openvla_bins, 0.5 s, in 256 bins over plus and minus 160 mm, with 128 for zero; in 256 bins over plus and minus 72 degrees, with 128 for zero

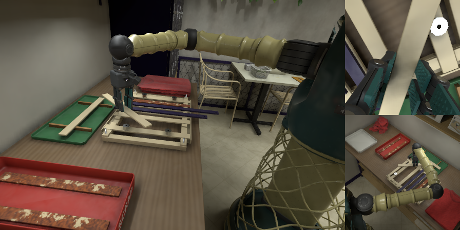R -206 -44 774, -9 86 50, -72 29 -63, 31. Base. Camera 457, 8 -87 -49

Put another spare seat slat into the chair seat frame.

173 140 120 131 97 110 49 128 128 128
